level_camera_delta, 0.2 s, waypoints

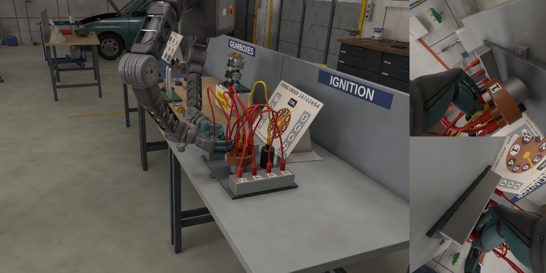R 52 614 1383, -6 14 -99, 100 8 -5, 12, tips 13 32 125, 22 60 127, 4 59 126, -12 54 123. L 107 572 1251, 93 14 35, -34 -6 94, 9, tips 14 -32 124, 22 -57 126, 4 -56 126, -12 -52 121. Base. Camera 1500, 1 39 92, 100 -2 0

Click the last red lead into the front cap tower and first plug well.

R501502500500501501488t503509496i498499497m500503499r499510500 L502499498500500500491t502491496i499498498m500494499r500489500 B500500500
